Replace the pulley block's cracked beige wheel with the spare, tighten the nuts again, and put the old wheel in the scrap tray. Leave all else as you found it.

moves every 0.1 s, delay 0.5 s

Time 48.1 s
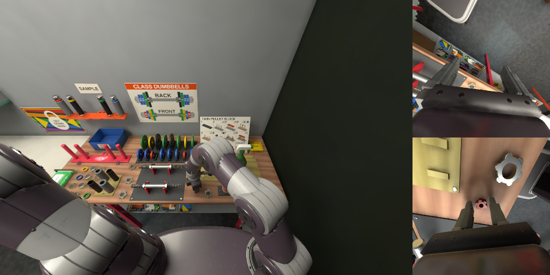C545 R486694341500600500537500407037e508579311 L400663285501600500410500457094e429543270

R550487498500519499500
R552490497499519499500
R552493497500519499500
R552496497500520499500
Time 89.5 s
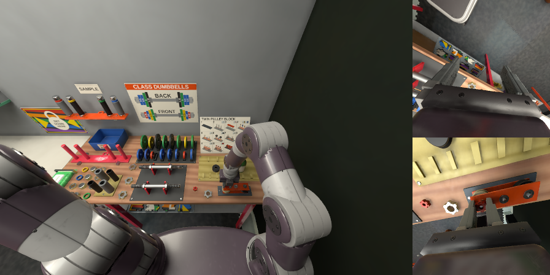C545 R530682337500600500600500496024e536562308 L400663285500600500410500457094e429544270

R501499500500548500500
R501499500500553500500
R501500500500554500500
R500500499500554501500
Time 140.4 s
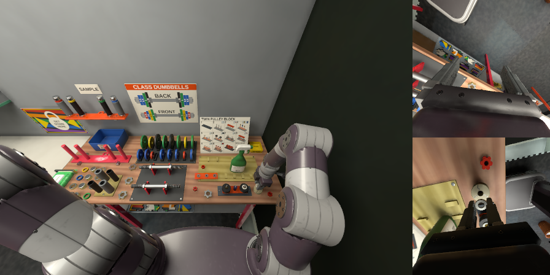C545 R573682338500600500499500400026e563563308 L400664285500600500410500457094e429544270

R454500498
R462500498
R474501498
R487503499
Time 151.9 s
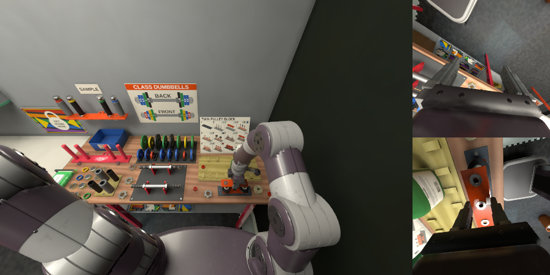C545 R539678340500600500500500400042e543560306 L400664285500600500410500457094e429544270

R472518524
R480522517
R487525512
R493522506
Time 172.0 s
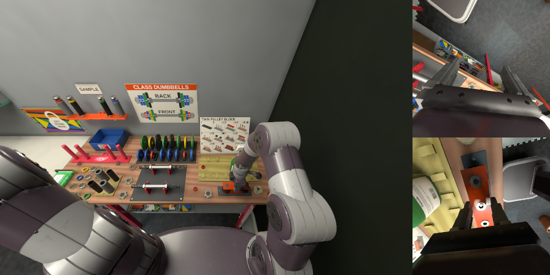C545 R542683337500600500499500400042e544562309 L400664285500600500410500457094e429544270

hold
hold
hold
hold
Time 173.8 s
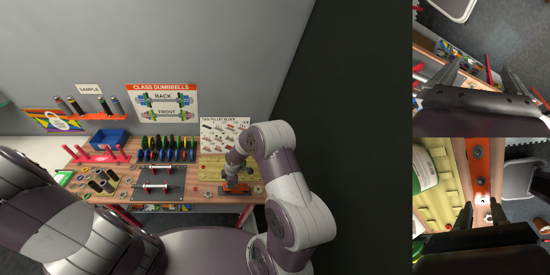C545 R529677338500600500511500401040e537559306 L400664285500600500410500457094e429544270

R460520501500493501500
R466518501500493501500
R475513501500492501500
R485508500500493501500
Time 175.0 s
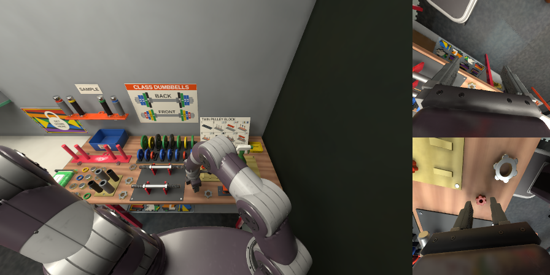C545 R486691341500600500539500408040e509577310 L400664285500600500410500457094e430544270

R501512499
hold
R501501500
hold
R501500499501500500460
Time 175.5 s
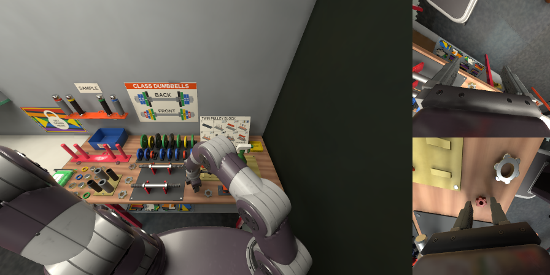C545 R486692341500600500539500408040e509578310 L400662285501600500410501457094e431544269

hold
R500499499
hold
hold
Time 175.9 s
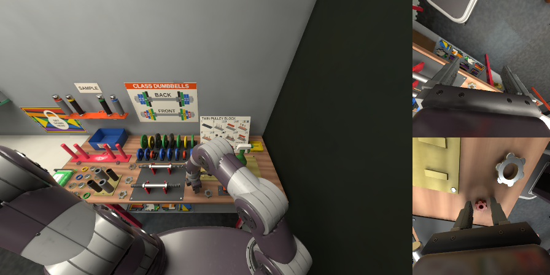C545 R486696341500600500539500408040e508580311 L400662285501600500410501457094e431544269

hold
R501492500
R503483500
R511472499
R521466498
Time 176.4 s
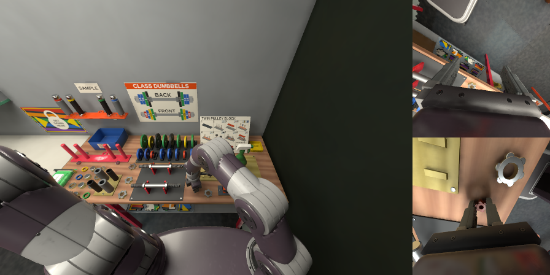C545 R486696341500600500539500408024e508580311 L400662285501600500410501457094e431544269

R534471498
R544480497499500500500
R549483497
R551485497
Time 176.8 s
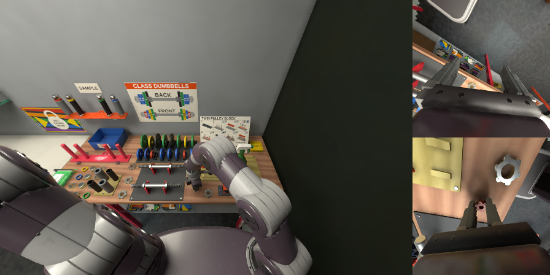C545 R487691341500600501539500408024e509577310 L400662285501600500410501457094e431544269

R551489497
R551492497
R552495497
R551498497
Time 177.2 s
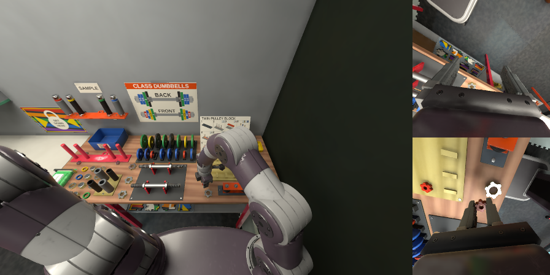C545 R502680340499600500539501408024e519566307 L400662285501600500410501457094e431544269

R544500497
R536501498
R523505498
R511508498
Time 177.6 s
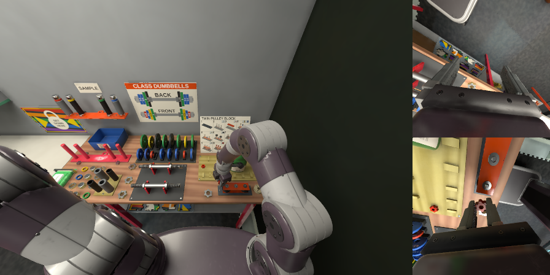C545 R524675339499600500539501408024e533559305 L400662285501600500410501457094e431544269

R505506499
hold
hold
hold
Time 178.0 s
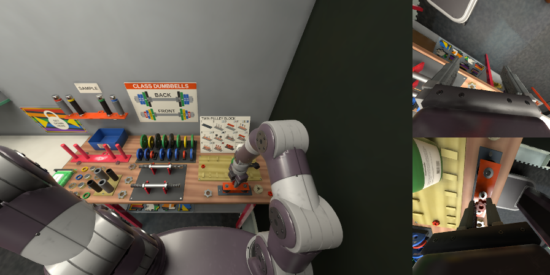C545 R541675338499600500539500408024e543558304 L400662285501600500410501457094e431544269

R500502500
R500504500
R501505500
R501504499500503500500
R500502499500522500500
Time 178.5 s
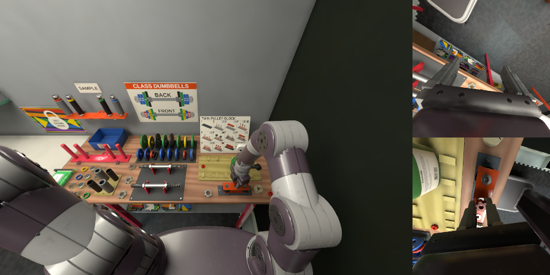C545 R543678337500600500539500408024e545559306 L400662285501600500410500457094e431544269

R500501499500542500500
R500501499500550500500
R500501499500552501500
R501501499500553501500
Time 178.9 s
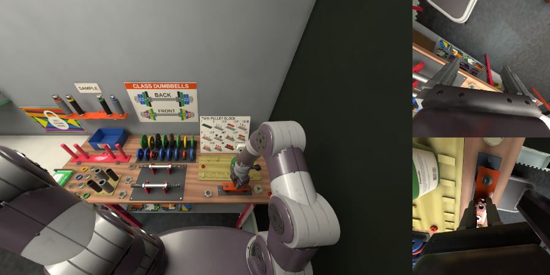C545 R543680338500600500538500408024e545560307 L400662285501600500410500457094e431544269

R501501499500553501500
R500501500500552500500
R500501500500552500500
R500501500500552501500
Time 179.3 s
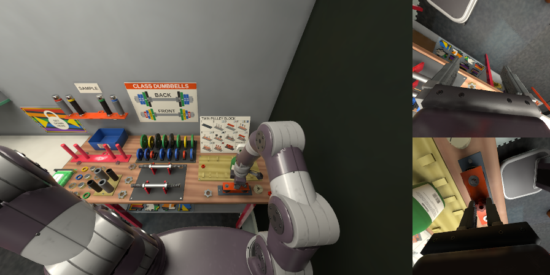C545 R543680338500600500478500402024e545560307 L400662285501600500410500457094e431544269

R501501500500553501500
R500501500500552501500
R500501500501552500500
R500501500501553500500
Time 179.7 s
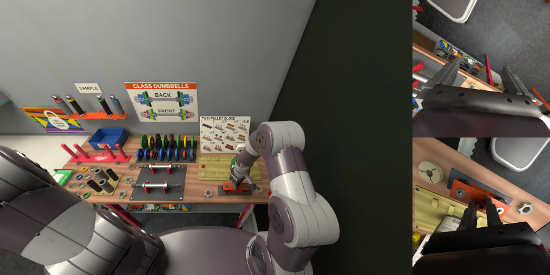C545 R543680338500600500415500447024e545560307 L400662285501600500410500457094e431544269

R501501500500552501500
R501501500500552501500
R501501500501553500500
R500501500501553500500
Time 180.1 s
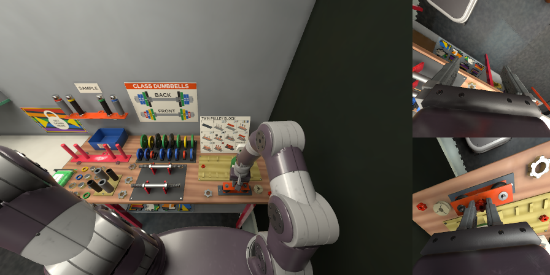C545 R543680338500600500403500524024e545560308 L400662285501600500410500457094e431544269

R501501500500552500500
R501501500500552501500
R501501500501553500500
R501501500501553500500
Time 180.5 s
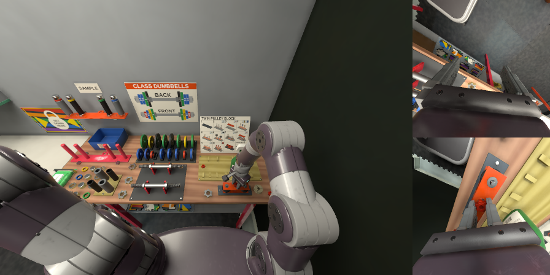C545 R543680338500600500449500586024e545560308 L400662285501600500410500457094e431544269

R501501500500552500500
R501501500500552500500
R501501499500549500500
R501501499500530500500
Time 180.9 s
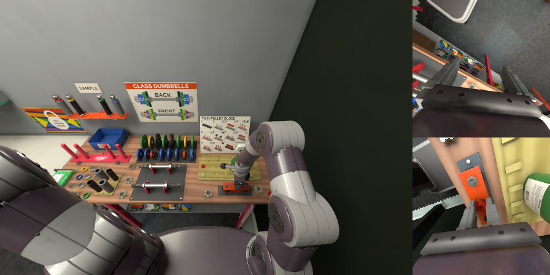C545 R543680338500600500526500597024e545560308 L400662285501600500410500457094e431544269

R501501499500511500500
hold
hold
R501501499500489500511
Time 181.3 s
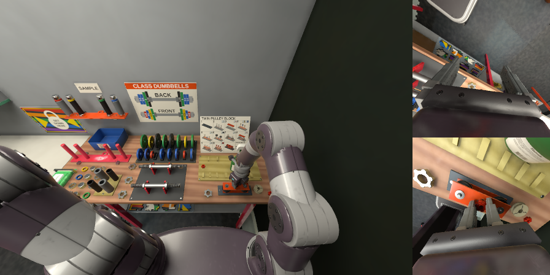C545 R543680338500600500587500550024e545561308 L400662285501600500410500457094e431544269

R501501499500476500500
R500500500500462500500
R500499500501451500500
R501499499501447500500
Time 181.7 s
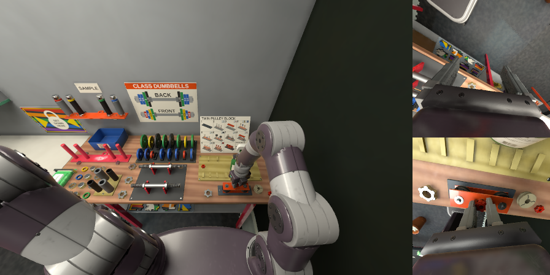C545 R543680338500600500594500533024e545560308 L400662285501600500410500457094e431544269

R501500499500447499500
R500500500500446499500
R500499500500446500500
R501499499500446500500
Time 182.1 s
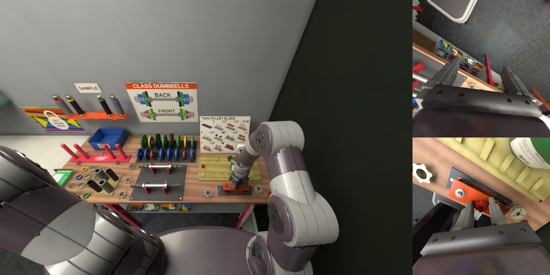C545 R543680338500600500571500571035e545561308 L400662285500600500410500457094e431544269

R501499499500446500500
R500499499500446500500
R500500499500446500500
R501500499500447500500
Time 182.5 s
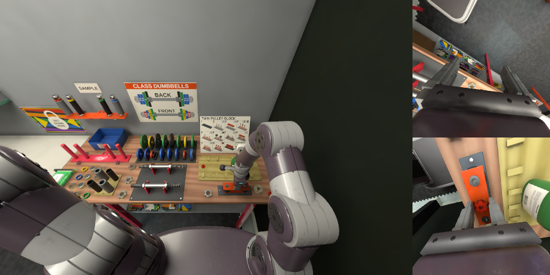C545 R543680338500600500496500600035e544561308 L400662285500600500410500457094e431544269

R501499500500446499500
R501499500500446499500
R500500499500446500500
R500500499500446500500
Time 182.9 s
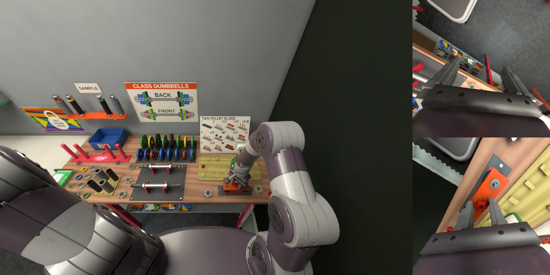C545 R543680338500600500423500564035e545561307 L400662285500600500410500457094e431544269

R501499499500446500500
R501499500500446500500
R500499500500447500500
R500499499501446499500
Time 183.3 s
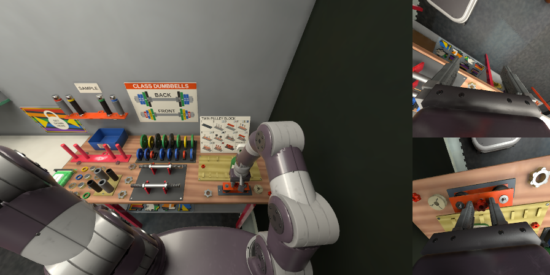C545 R543680338500600500401500487035e545561307 L400662285501600500410500457094e431544269

R501499499501446499500
R501500499500446500500
R501500499500447500500
R500499499500446500500
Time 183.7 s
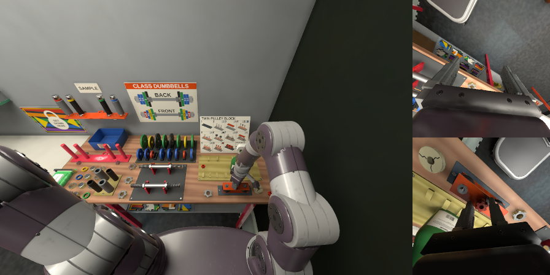C545 R543680338500600500443500418035e545561308 L400662285500600500410500457094e431544269

R500499500500449500500
R501500500500465500500
R501500499500482500500
hold
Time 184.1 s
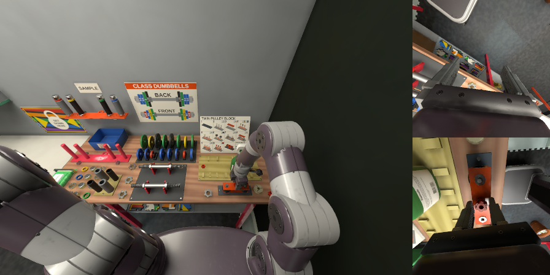C545 R543680338500600500522500402035e545561307 L400662285501600500410500457094e431544269

R500499499501499500500
hold
R500499499500500500500
hold
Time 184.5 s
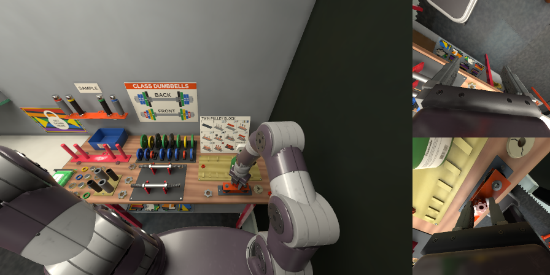C545 R543680338500600500575500434035e545561307 L400662285501600500410500457094e431544269

R501500500500500500465
hold
hold
hold
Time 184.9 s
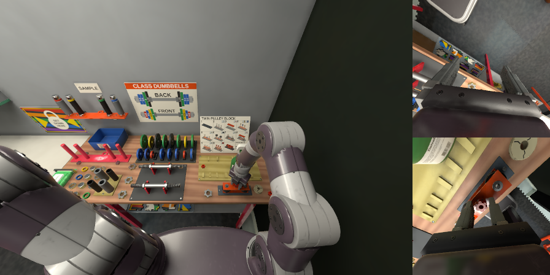C545 R543680337500600500577500436035e545561307 L400662285501600500410500457094e431544269

R501499500500502500500
R501500500500512500500
R501500500500524500500
R501500499500536500500
R500500499500546500500
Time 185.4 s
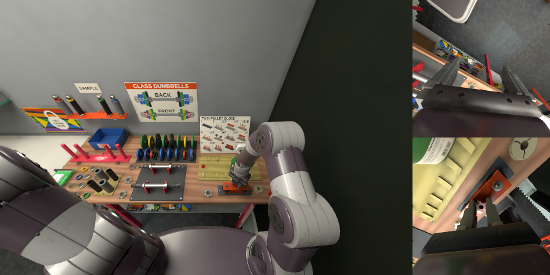C545 R543680338500600500577500436024e545561307 L400662285501600500410500457094e431544269

R500500499500549500500
R501500499500550500500
R501500500500551501500
R500500500500550501500
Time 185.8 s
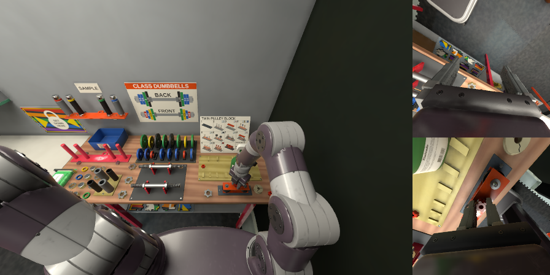C545 R543680338500600500564500423024e545561308 L400662285501600500410500457094e431544269

R500500499500550500500
R500500499500550500500
R500500500500551501500
R501500500500551501500
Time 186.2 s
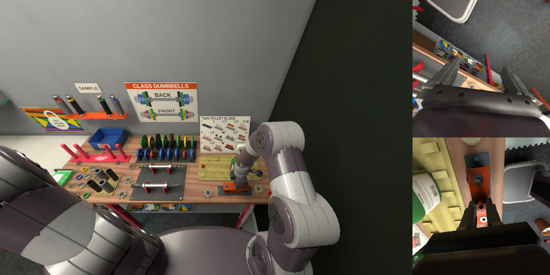C545 R543680338500600500496500400024e545561307 L400662285501600500410500457094e431544269

R500500499500551501500
R500500499500550501500
R500500500500550501500
R500500500500550501500
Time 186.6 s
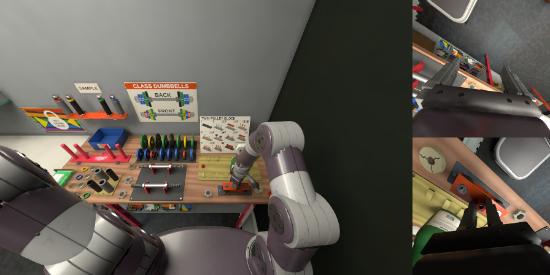C545 R543680338501600500427501431024e544561307 L400662285500600500410500457094e431544269

R500500499501550501500
R500500499501550501500
R500500500500550501500
R500500500500550501500
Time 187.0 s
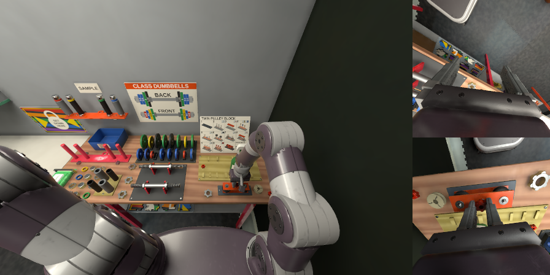C545 R543680338500600500400500502024e544561307 L400662285500600500410500457094e431544269

R500500500500551500500
R500500500501551500500
R500500500501551500500
R500500500501550501500
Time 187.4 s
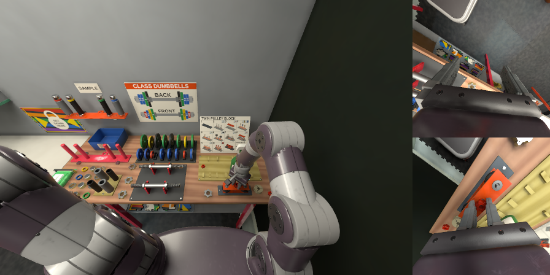C545 R543680337500600500430500572024e544561307 L400662285500600500410500457094e431544269

R500500500501550501500
R500500500500550500500
R500500500500551500500
R501500500501547500500
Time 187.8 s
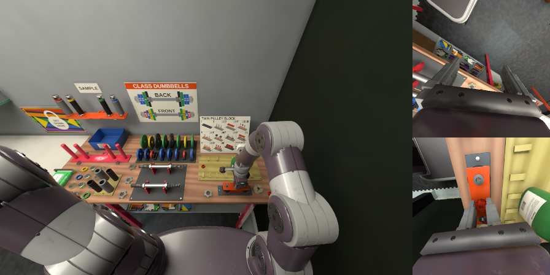C545 R543680337500600499500501600024e544561308 L400662285500600500410500457094e431544269

R501500500501529500500
hold
hold
hold
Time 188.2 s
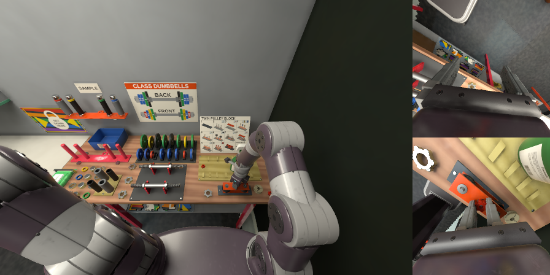C545 R543680338500600499570500572024e544561308 L400662285500600500410500457094e431544269

R501500500500489500511
R501500500500476500500
R500500499501462500500
R500499499501451500500
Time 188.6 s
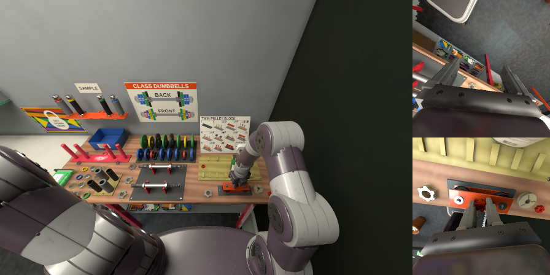C545 R543680338500600500594500533024e545561308 L400662285501600500410500457094e431544269

R501499499500447500500
R501499500500446500500
R500500500500446500500
R500500499500446499500
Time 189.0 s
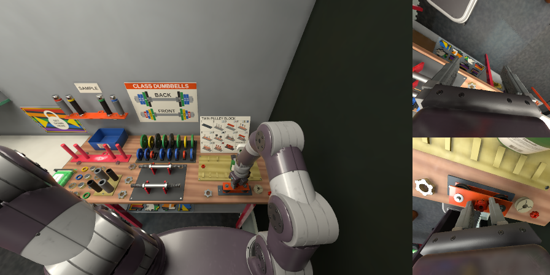C545 R543680338500600499587500549035e545561308 L400662285501600500410500457094e431544269

R501499499501446500500
R501499499500446500500
R501500499500446500500
R500500500500446500500
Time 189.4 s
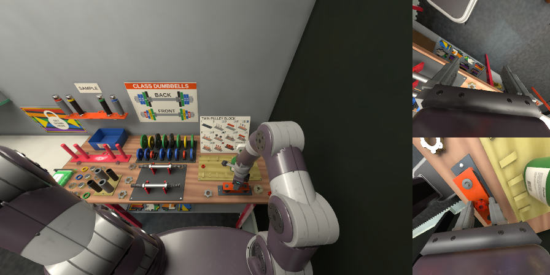C545 R543680338500600500526500596035e545561308 L400662285501600500410500457094e431544269

R500499499500447500500
R500499499500446499500
R501499499500445499500
R501500500500446500500
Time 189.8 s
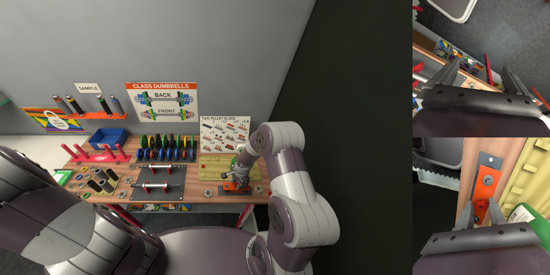C545 R543680338500600500447500585035e545561308 L400662285501600500410500457094e431544269

R501500500500447500500
R500499499500446500500
R500499499500446500500
R501500499500446500500
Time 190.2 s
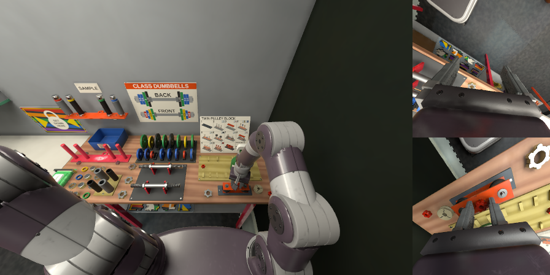C545 R543680337500600500402500518035e544561307 L400662285500600500410500457094e431544269

R501500499501446500500
R500499500501445500500
R500499500500445499500
R501499499500447499500
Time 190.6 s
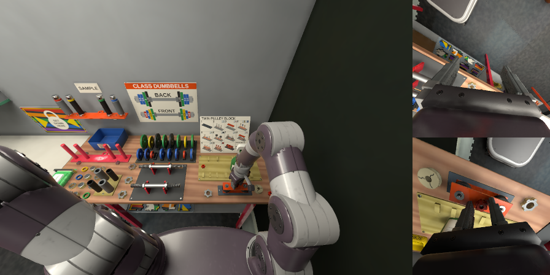C545 R543680338500600500420500440035e545561307 L400662285500600500410500457094e431544269

R501500499500446500500
R501500500500449500500
R500499500501465500500
R500499499501484500500
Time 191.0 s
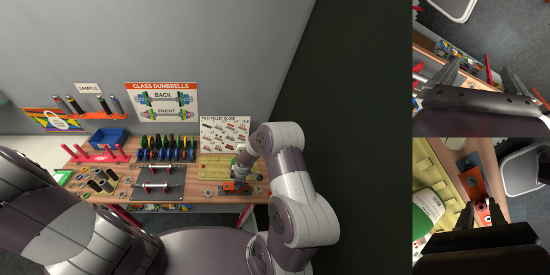C545 R543680338499600500492500400035e545561307 L400662285500600500410500457094e431544269

R501499499500494500500
hold
hold
R500500499
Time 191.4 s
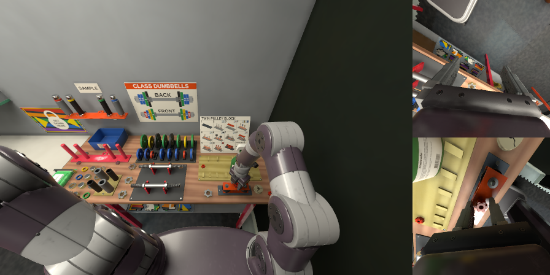C545 R543680338500600500567500425035e545561308 L400662285501600500410500457094e431544269

R500500499500500500465
hold
hold
hold
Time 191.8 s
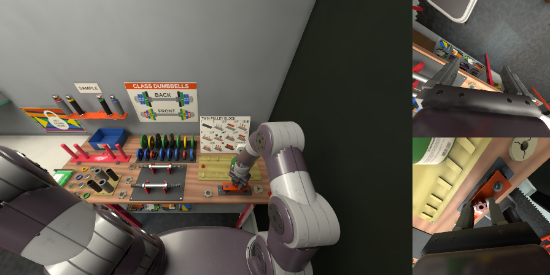C545 R543680338500600500577500437035e545561307 L400662285501600500410500457094e431544269

R501499500500502500500
R501499500500512500500
R500499500500524500500
R500499499500536500500
R501499499500546500500
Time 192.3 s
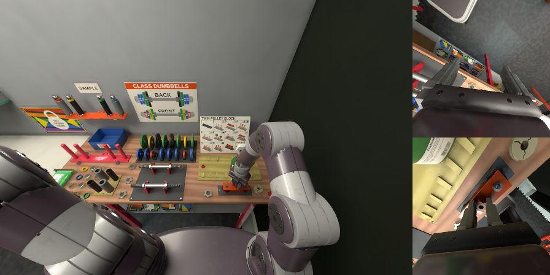C545 R543680338500600500577500437024e545561307 L400662285501600500410500457094e431544269

R501499499500550501500
R500499500500551500500
R500499500500550500500
R500499499500550501500
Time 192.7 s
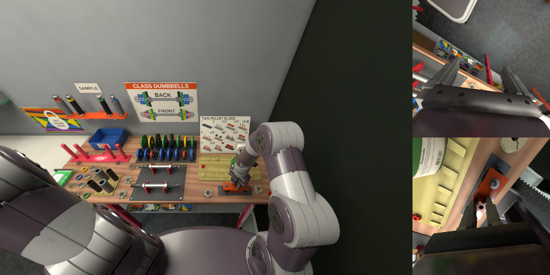C545 R543680338500600500558500419024e544561308 L400662285500600500410500457094e431544269

R500499499500550501500
R500500500500551500500
R500500500500551500500
R500499499501550501500
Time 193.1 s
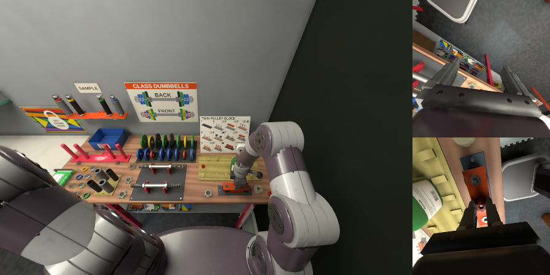C545 R543680338500600500486500401024e544561308 L400662285500600500410500457094e431544269

R500500499501550501500
R500500500500551501500
R500500500500551501500
R500500500500550501500
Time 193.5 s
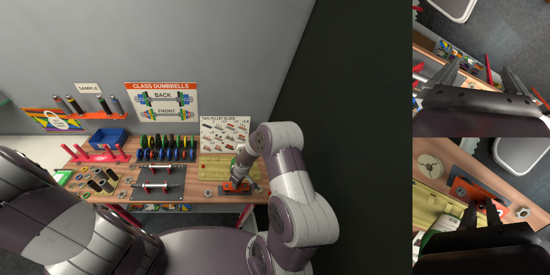C545 R543680338501600500421500439024e544561308 L400662285500600500410500457094e431544269

R500500500501550501500
R500500500501551500500
R500500500501551500500
R500500500501550501500
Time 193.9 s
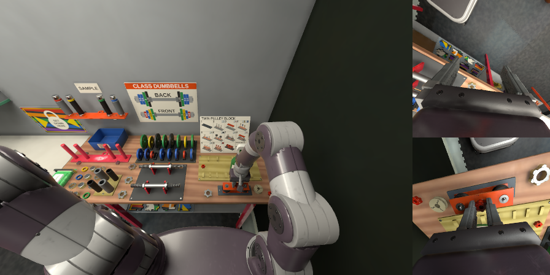C545 R543681338500600500401500512024e544561308 L400662285500600500410500457094e431544269

R501500500501550501500
R501500500500551501500
R500500500500551500500
R500500500501550500500
